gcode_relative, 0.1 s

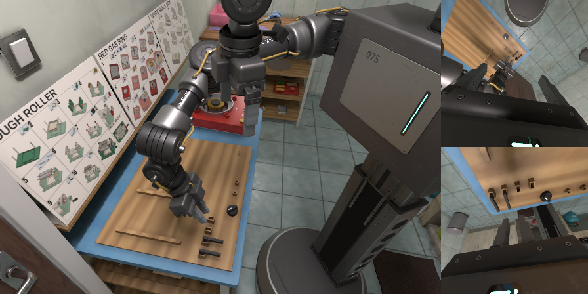R 536 -54 147, -38 22 -90, -50 -86 0, 21. L 455 -46 487, 0 0 -100, 0 100 0, 110. Base. Camera 621 331 779, -24 -69 -69, -94 33 0

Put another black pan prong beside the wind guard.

T1 G91 G1 X1.4 Y4.1 Z-10.3 A0.0 B0.1 C-0.2 S21.2
